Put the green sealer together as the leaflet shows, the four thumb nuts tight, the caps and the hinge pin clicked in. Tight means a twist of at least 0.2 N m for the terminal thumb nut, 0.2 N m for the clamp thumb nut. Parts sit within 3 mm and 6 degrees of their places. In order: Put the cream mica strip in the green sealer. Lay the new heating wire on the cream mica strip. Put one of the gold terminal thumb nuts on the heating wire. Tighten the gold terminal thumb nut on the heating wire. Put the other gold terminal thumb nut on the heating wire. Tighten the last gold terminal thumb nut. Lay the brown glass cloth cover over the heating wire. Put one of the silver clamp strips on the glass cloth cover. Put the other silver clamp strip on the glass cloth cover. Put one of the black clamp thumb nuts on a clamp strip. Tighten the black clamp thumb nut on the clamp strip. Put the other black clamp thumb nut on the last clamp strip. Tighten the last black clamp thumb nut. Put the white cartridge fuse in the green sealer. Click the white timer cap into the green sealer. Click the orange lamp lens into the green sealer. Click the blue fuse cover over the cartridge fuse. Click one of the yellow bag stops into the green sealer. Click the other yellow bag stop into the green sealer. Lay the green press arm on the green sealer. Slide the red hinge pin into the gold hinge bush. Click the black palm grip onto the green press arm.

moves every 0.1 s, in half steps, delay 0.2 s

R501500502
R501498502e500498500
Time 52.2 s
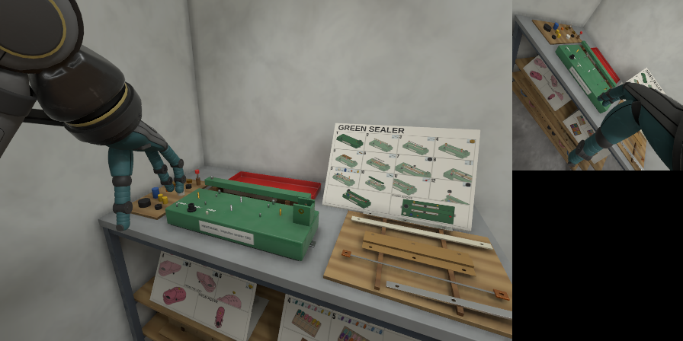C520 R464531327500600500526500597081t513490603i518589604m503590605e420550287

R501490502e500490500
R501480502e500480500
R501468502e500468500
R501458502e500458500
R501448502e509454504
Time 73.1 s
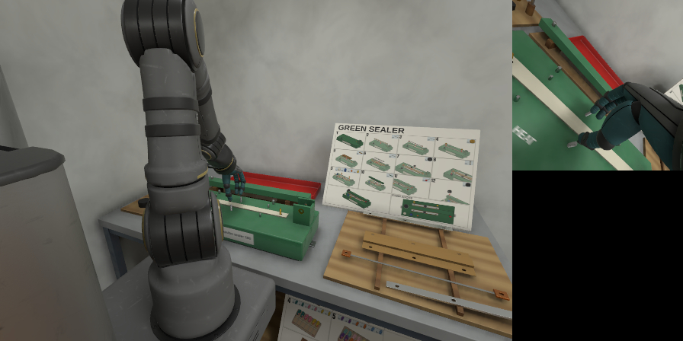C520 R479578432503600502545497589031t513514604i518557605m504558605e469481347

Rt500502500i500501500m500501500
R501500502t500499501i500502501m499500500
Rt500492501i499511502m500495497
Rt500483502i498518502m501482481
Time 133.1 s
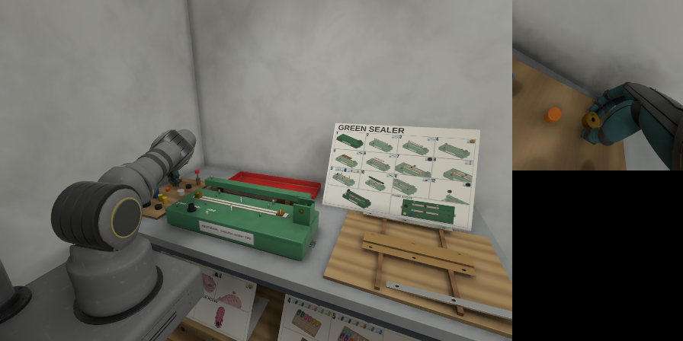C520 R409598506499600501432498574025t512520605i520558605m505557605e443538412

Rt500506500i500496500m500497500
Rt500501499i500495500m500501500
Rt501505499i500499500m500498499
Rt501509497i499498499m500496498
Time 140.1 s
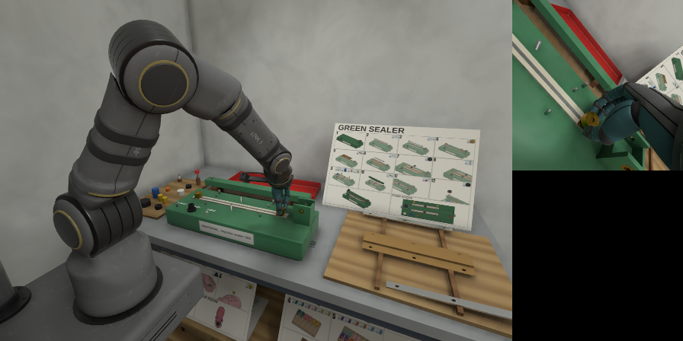C520 R513583416500600502539498592017t511524604i520554605m505552605e466491340

Rm500496499
Rt501508498i499495499m500497499
R499500503497498499500t500503500i500498500m500499500
R496500505496488500500t500499500i500501500m500501500
R496502505494454501500t500499500i500501500
R496502505497414502500t500498500i500502500m500502500
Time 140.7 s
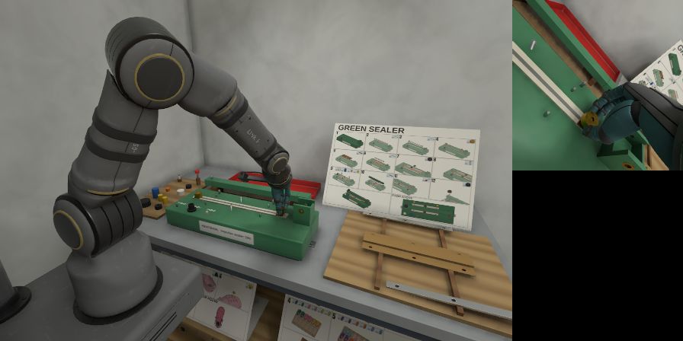C520 R513583416501600502541498591017t512524605i520554605m506553605e465490341

R499500503498384501500t501498500i500503500m500502500
R502498499501378502500t501496500i500505500m500505500
R503498498503410501500t501496499i500503500m500505500
Rt501498499
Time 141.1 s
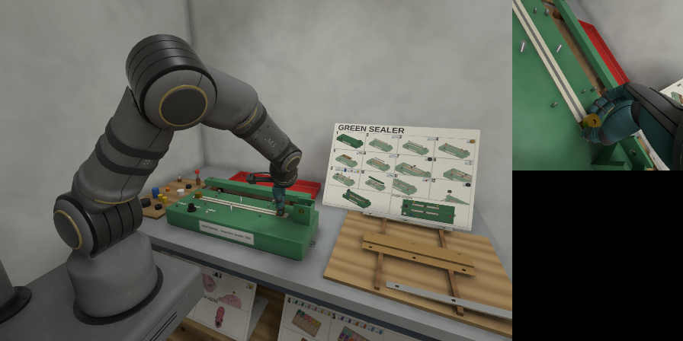C520 R512583416500600499505501600023t512521605i520556605m506555605e475499334

hold
Rt500501500
Ri500501500
hold
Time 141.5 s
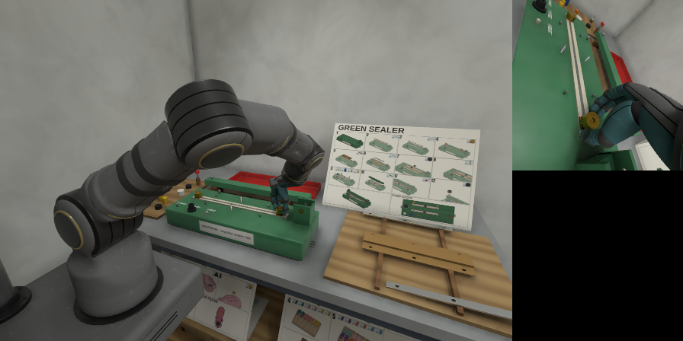C520 R512583416500600500466500594030t513518604i520559605m506560605e483509332

R499500503
R498498508501500502500
R487498510503500501500
R471498510
R464500517
R465500531
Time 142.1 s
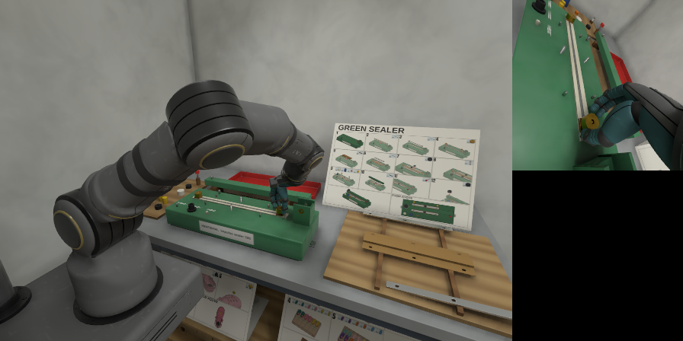C520 R512583417500600500466499594030t512518604i520560605m506560605e483509332

R482500544t501504500
R504500549
R527500540t499507499
R544500522t496505499
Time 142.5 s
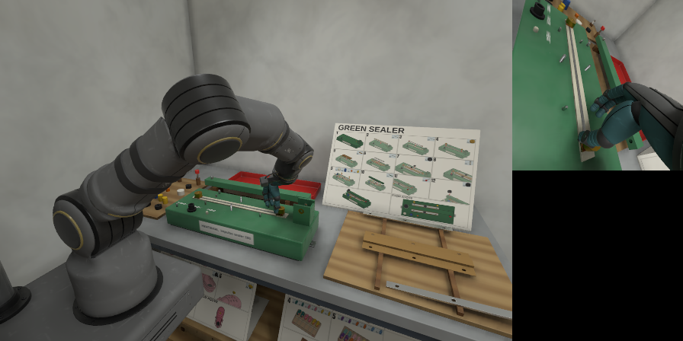C520 R507583421500600501466499594034t514514605i520560605m506560605e482507334

R547502497t494503499
R540502473
R519500458t497498500
R496500455t499497501
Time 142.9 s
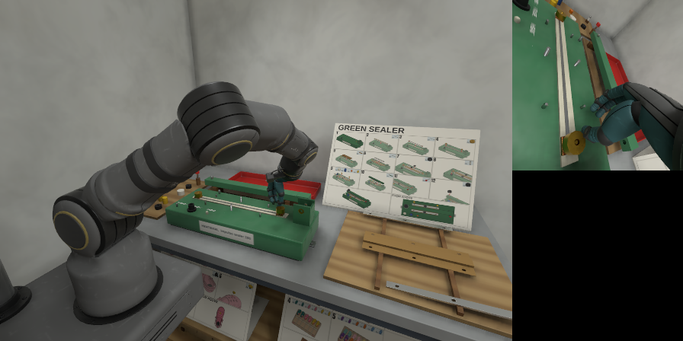C520 R512583425500600501466499594025t513523604i520560605m506560605e485510338

R474500465t500496501
R456500482t502496501
R454500505t505497501
R458500528t507500500
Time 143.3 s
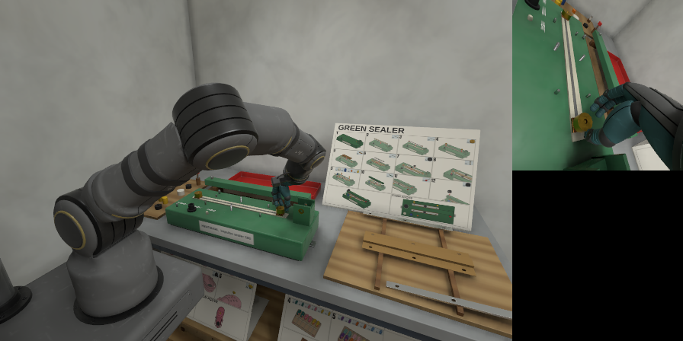C520 R513583419500600501466499594027t507520604i520560605m506560605e484509333

R478500544t507504500
R502500550t505507499
R525500541t501509499
R542500523t498508499
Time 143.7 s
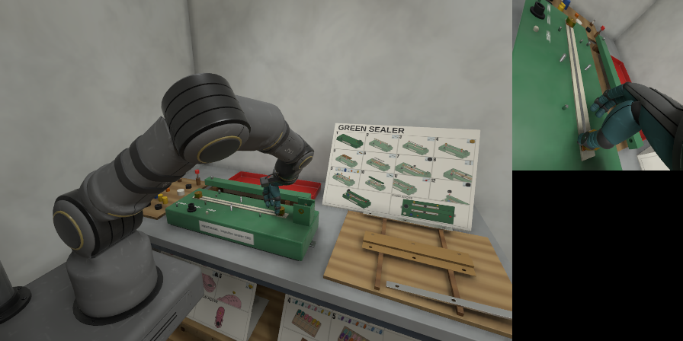C520 R507583420500600501466499594036t514512605i520560605m506560605e482507334

R547500500t495505499
R541500475t493501500
R523502460t493497501
R500502453t495493501
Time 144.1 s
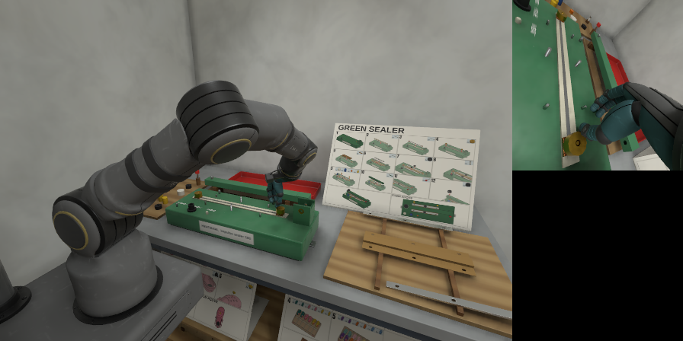C520 R511583425500600501466499594024t518524603i520560605m506560605e485509338

R474502462t498490502
R457502479t501490502
R453500503t505493502
R458500528t507498501
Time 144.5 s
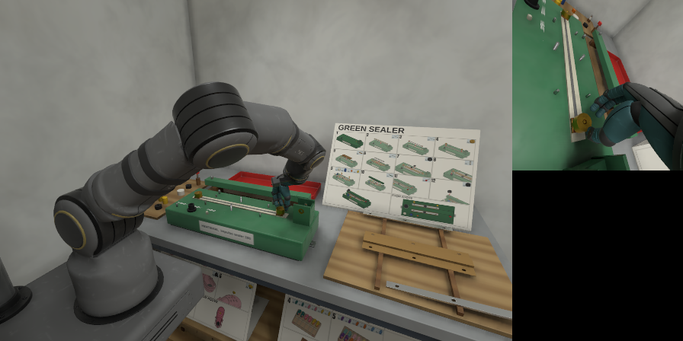C520 R513583419500600501466499594026t507522603i520560605m506560605e484509334

R479500543t507502500
R502500550t505506499
R525500541t502509499
R542500523t498509499
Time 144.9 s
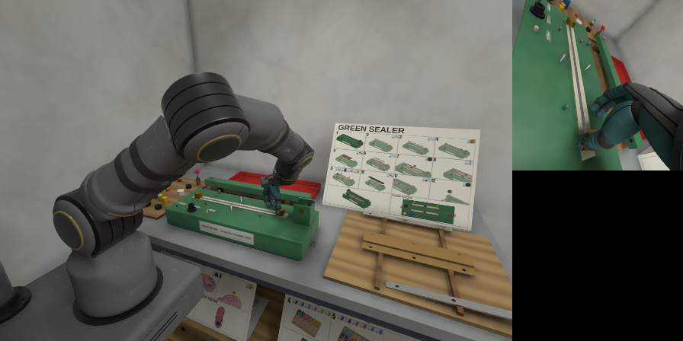C520 R507583420500600501466499594038t513510605i520560605m506560605e482507334

R548500499t494507499
R542502477t492502500
R524502459t492498501
R500502453t493493501e490500461
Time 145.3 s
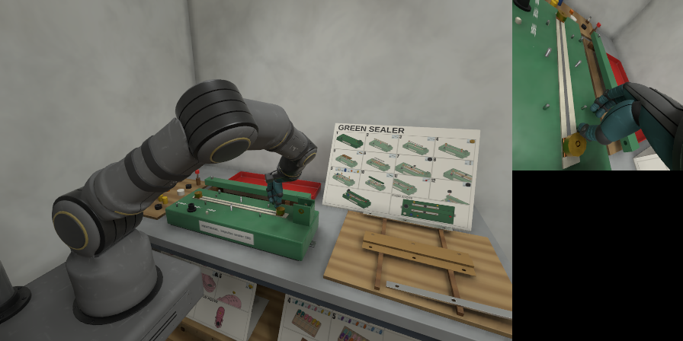C520 R511583425500600501466499594024t519523603i520560605m506560605e485509338

R476502461t496490502
R457502479t500489502
R453500503t504492502
R458500528t507497501
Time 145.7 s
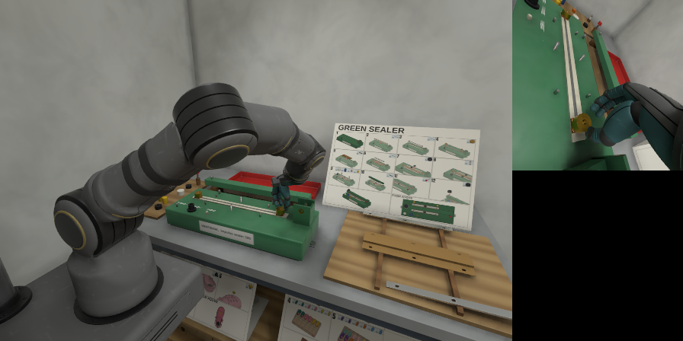C520 R513583419500600501466499594025t506523603i520560605m506560605e484509333

R478500544t508502500
R502500550t507507500
R525500541t503511499
R542500523t498512499
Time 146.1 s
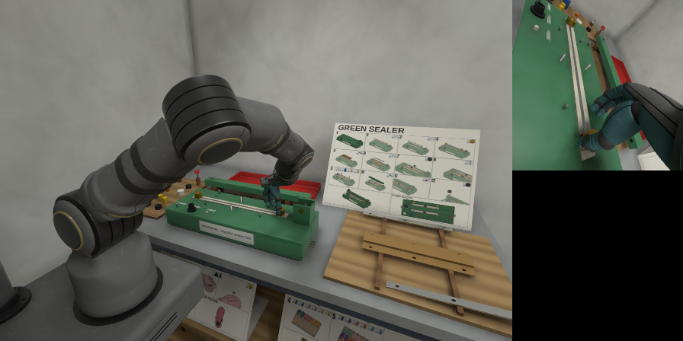C520 R507583420500600501466499594040t512508605i520560605m506560605e483507334

R548500499t494509499
R544502476t492503499
R523502458t492498500
R501502448497500499500t493494501
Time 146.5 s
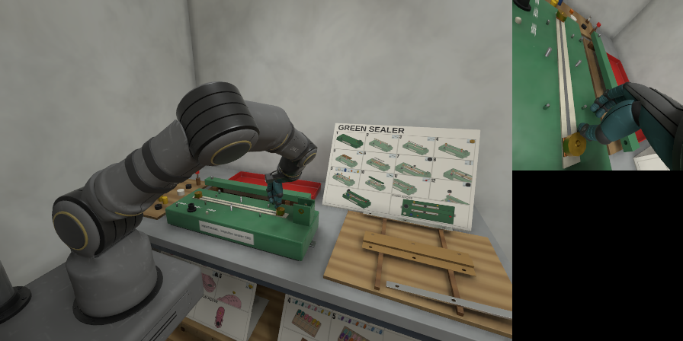C520 R511583425499600501466499594024t519524604i520560605m506560605e485510338

R487502452t496490502
Rt500489502
R490500487t503492502
Rt503497501
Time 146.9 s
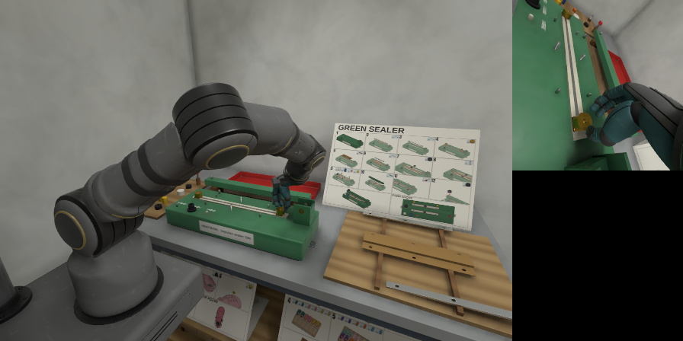C520 R514583418500600500466500594024t507523603i520560605m506560605e484509333

Rt503500500
hold
R500500500500492500500
R501500502500460500500t501501500
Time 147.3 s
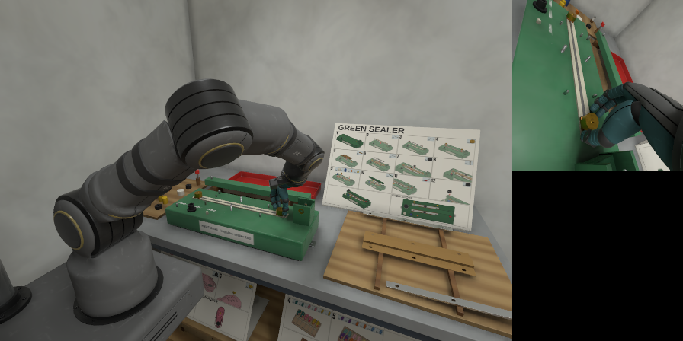C520 R512583416500600500466500594031t512517605i520560605m506560605e483509332

R501500502500422500500
R501500502500394500500
R501500502498382501500
R500500500498380501500
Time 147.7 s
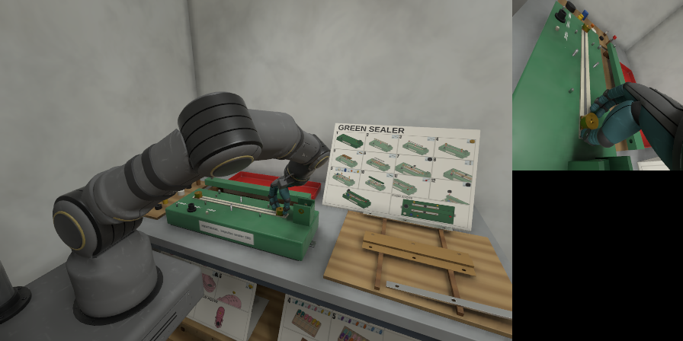C520 R512583416500600500443500582029t513518604i520560605m506560605e486512334

R500500500498384501500
R500500500498416501500
hold
hold
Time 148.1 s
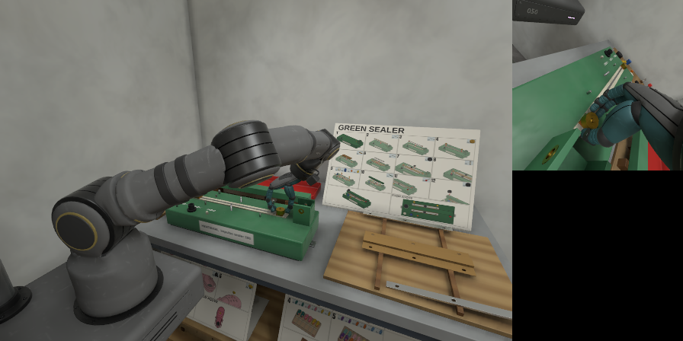C520 R512583416500600500405500530029t513519604i520560605m506560605e493522347

R500500500499496498500
hold
hold
R498498501500502500500t500504500i500496500m500495500
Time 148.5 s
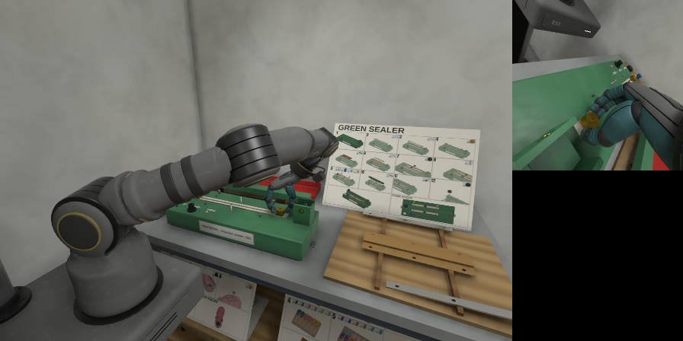C520 R512583416500600499402500517029t513519604i520560605m506560605e494525352

hold
R500498500500504500500t500504500i500496500m500495500
R501500502500504500500t500504500i500496500m500495500
R501500502500506500500t500502500i500496500m500495500
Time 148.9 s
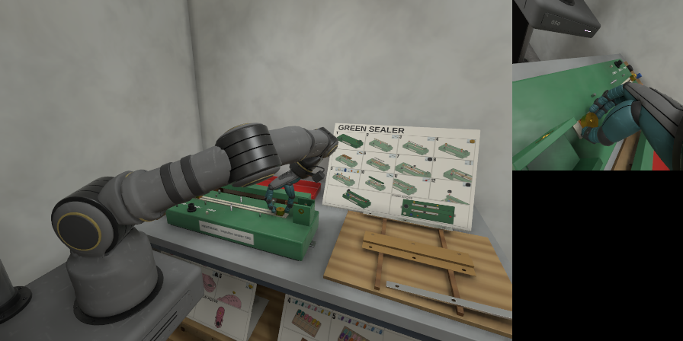C520 R512583416500600499402500518023t513522604i520557605m506556605e494524352

R500500500500510500500t500499500i500498500m500499500
R500500500500522500500t500507498i499497499m499497498
R502500499500542500500t501516495i498494498m499493496
R500500500500576500500t502522492i498491497m499490495e487472433
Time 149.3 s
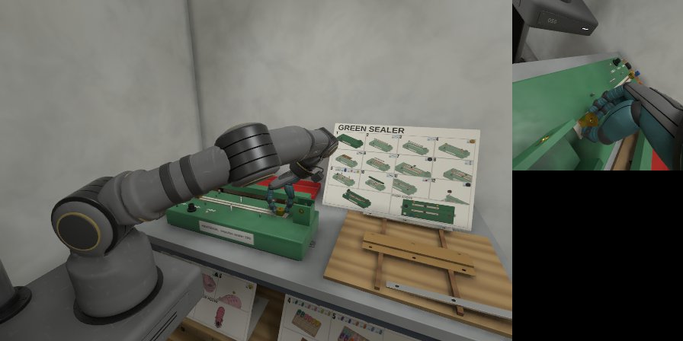C520 R512583416500600499402500522020t513522605i521555605m506554606e493524352

R500498500500608500500
R500498500502630499500t503520493i499490497m500491497
R498498501502638499500
R498498501502642499500
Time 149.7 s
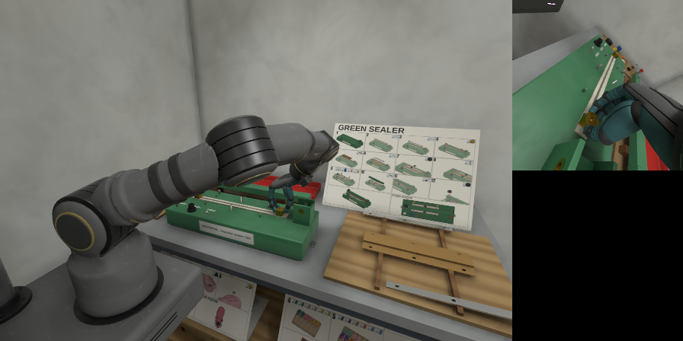C520 R513584416500600499421501561016t512525604i520554605m505552604e492520343

R498500501500642500500
R498500501500644500500
R496502500500638500500
R498500501502614499500
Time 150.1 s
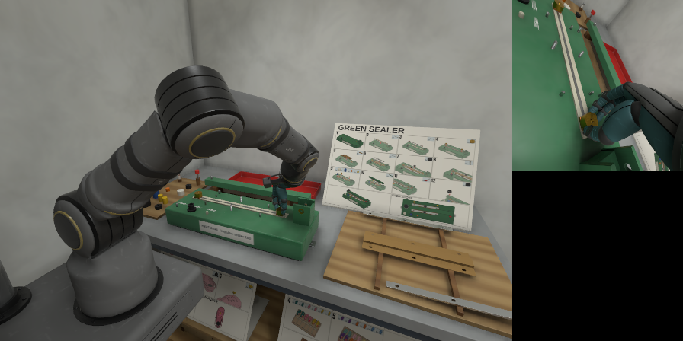C520 R513583416500600499489501599016t511524604i520553605m505552605e480505333

R498500501502584499500
R498500501502560499500t506520493
R498500501500550500500
R498500501499548498500
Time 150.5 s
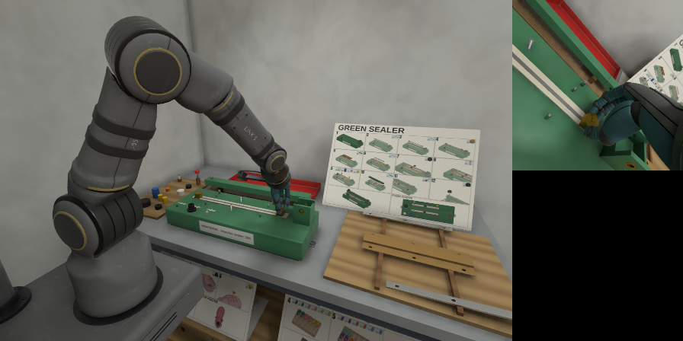C520 R512584416500600499549501587016t510525604i520553605m505552605e464489344

R498500501499546498500
R498500504500544500500e446488561
R498498504500542500500
R499498503500542500500e456498548
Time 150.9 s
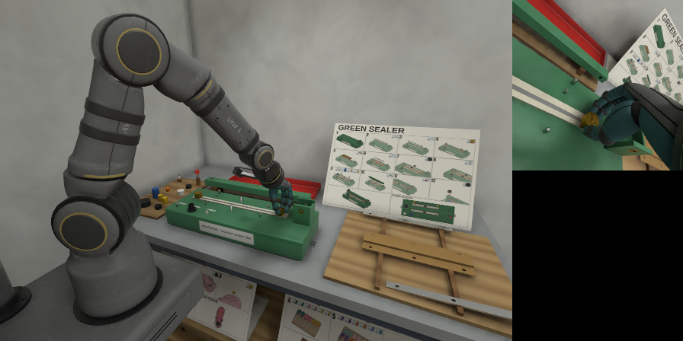C520 R512584416500600499571500571016t511525604i520554605m505552605e454485355

R498498504500540500500t506520493
R499498503500540500500
R499498503499540498500
R500500504497544499500
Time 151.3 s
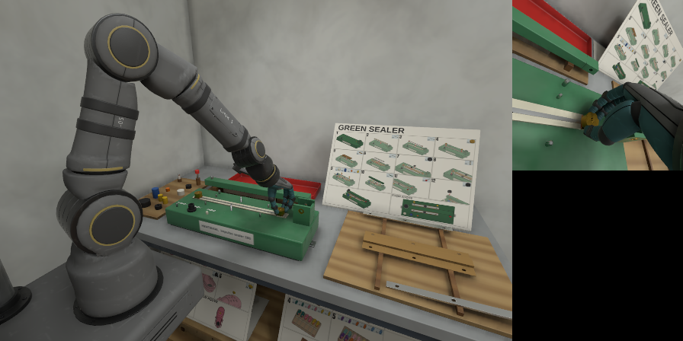C520 R512584416499600500585500552016t511525604i520554605m505552605e447484363

R500500504497568499500e478510544
R500498504499600498500
R500498504499626498500
R500498504498638497500
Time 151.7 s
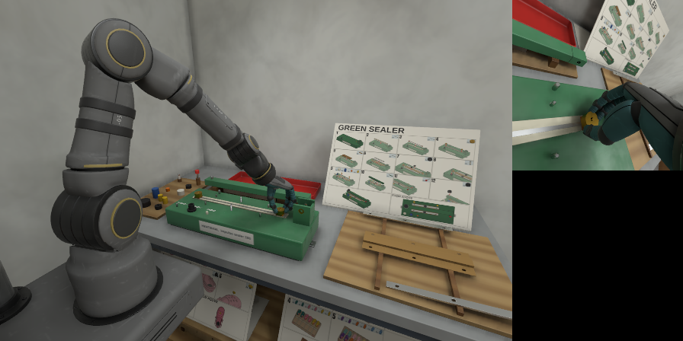C520 R512584416499600500597501524016t512525604i520554605m505552605e442485369

R500498504499642498500
R500498504499644498500
R500498504499644498500
R502500503499638498500
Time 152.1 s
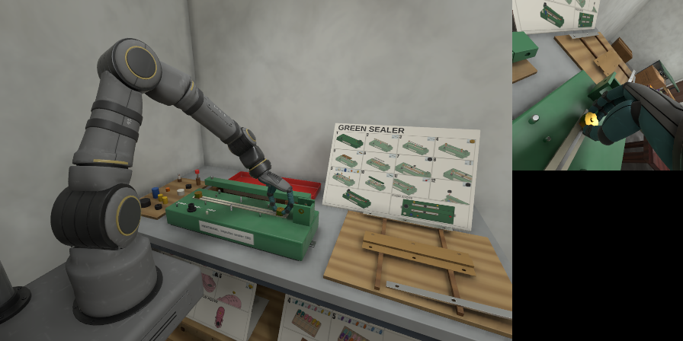C520 R512583416500600500586500450016t512524604i520554605m505552605e441490381

R502500503498602501500
R502500503
Rt507520493i498490497
hold
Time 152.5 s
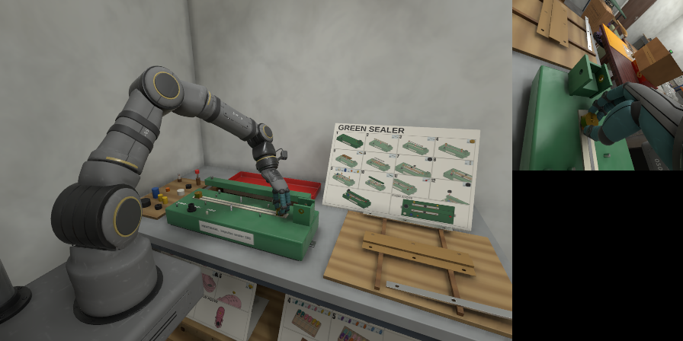C520 R512583416500600500533499406016t511525604i520553605m505552605e446502394

hold
R501498502500526500500
R501498502500552500500
R504498502500572500500t509520493
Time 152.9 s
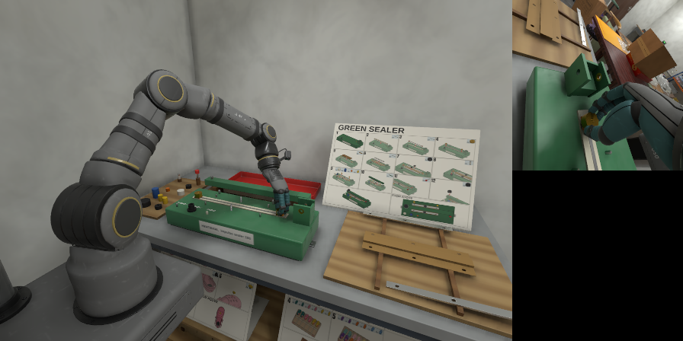C520 R512584416500600500528500404016t511525604i520554605m505553605e448503395

R503498501500574500500
R503498501500554500500
hold
R503498501500512500500
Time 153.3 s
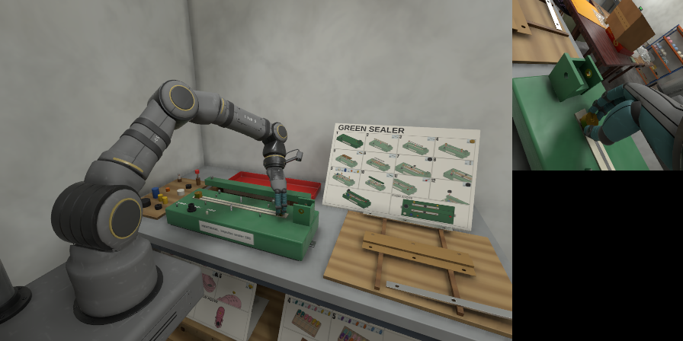C520 R512583416500600500492500400016t511525604i520553605m505553605e453509398

hold
hold
hold
R503498501500498500500t506510497i499495498m500495498
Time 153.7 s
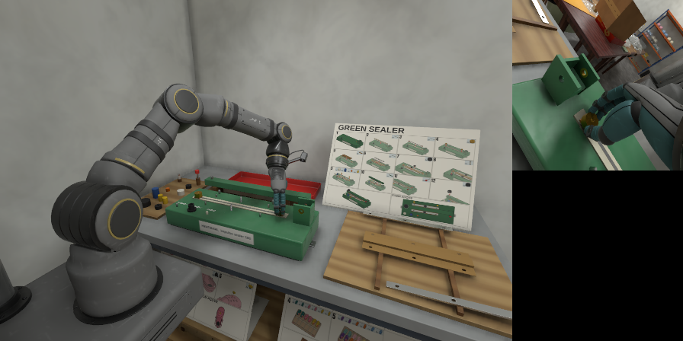C520 R512583416500600500483500401016t510525604i520553605m505553605e455511398

R503498501500494500500t501500500i500499500m500499500
R501498502500484500500t500499500i500501500m500501500
R501498502498470501500t501499500i500502500m500502500
R501500502498440501500t501499500i500503500m500502500
R500500500500410500500t501497500i500503500m500502500
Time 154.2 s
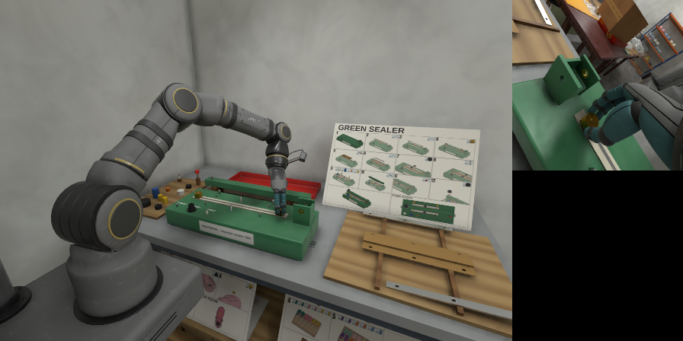C520 R512583416500600500488500401019t510523604i521555605m505555606e454510398

R500498500500388500500t501495500i500505500m500506499
R500498500500378500500t502496500i500503500
R500498500498376501500
R500500500498376501500i499500500m500501500
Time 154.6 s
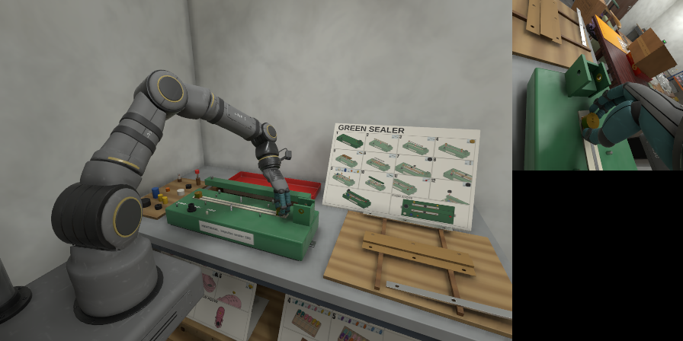C520 R512583416500600500536500407027t511520604i521559605m505559605e447504395

R498500501500376500500m500499500
R500500500500376500500m500500501
R500500500501376502500
R498500501501378502500
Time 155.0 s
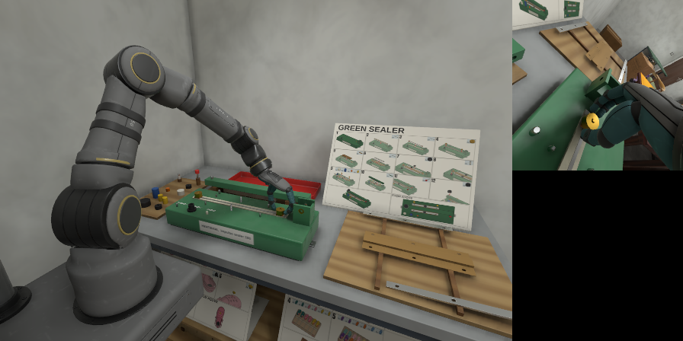C520 R512583416500600499588499453029t512518604i520560605m505560605e440493385

R500498500501390502500
R500500500501402502500
R503498501502416499500
R503498501502444499500
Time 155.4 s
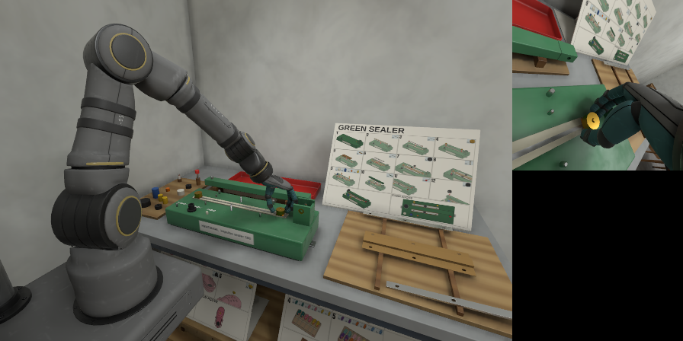C520 R512584416499600499598501518029t512518604i520560605m505560606e440486373

hold
hold
hold
hold
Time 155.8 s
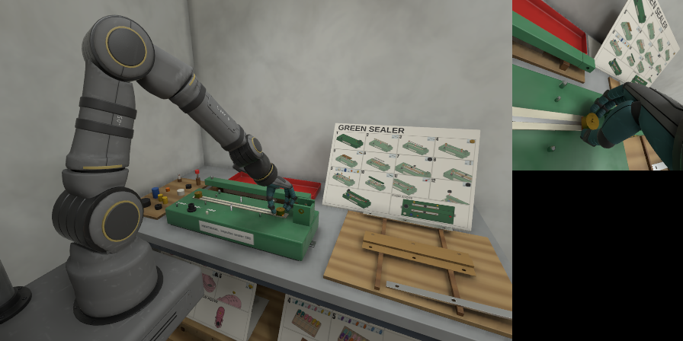C520 R512583416500600499588500548029t512518604i520560605m505560606e444484366

Rm500499499
Rt500504500i500496500m500494499
R502500499500502500500m500495500
Ri500495500m500496500
R502500499500504500500t500503500i500495500m500496500
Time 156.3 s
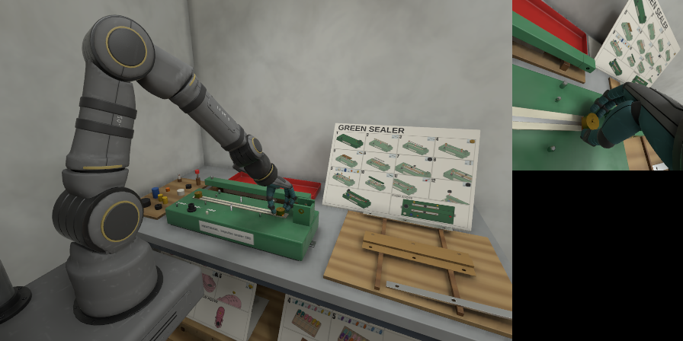C520 R512583416500600499588500548028t512519604i520559605m505559605e444484365

R501500502500506500500t500503500i500495500m500495500
R501500502500510500500t500498500i500497500m501500500
R500500500500522500500t501506499i500497499m500497499
R500500500500540500500t502515496i499494498m500494497
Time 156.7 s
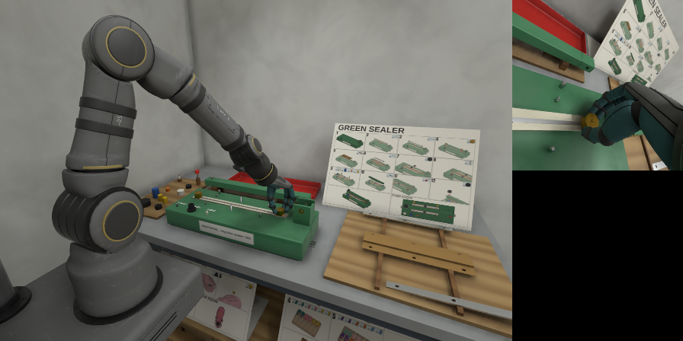C520 R512583416500600500589500546020t513522604i520554606m505554606e444484366

R500500500500572500500t502521493i498491496m499490495
R502500499500600500500t502519494
R502498499499618498500t503519494i498489497m499487495
R501498497499626498500t506519494i499490497
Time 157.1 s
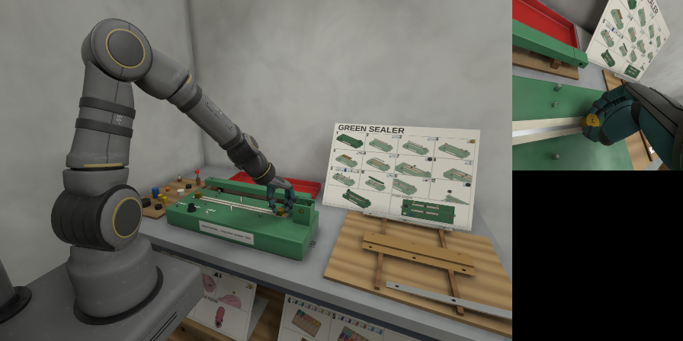C520 R512583416500600500596501528017t512524604i520552605m506555605e441485370

R501498497499628498500t508519494
R498500497500622500500t510519494
R498500501500588500500t511517495i497493497m500491496
Rt512519494i497491497
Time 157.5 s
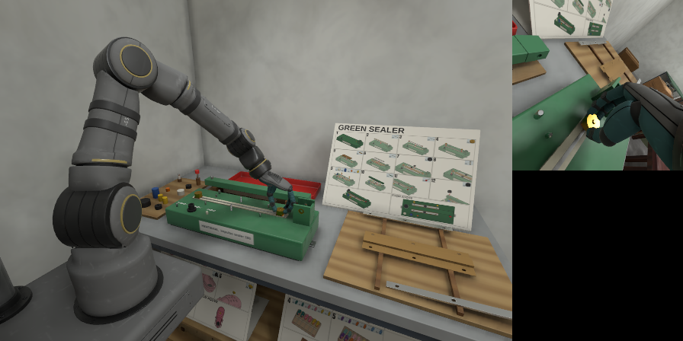C520 R513583416500600499592500461015t506524603i521551605m505553605e439491383

R499500505500518500500t514519494i497490496m500491496
Rt515518494i497488496
Rt515518494i497487495
hold
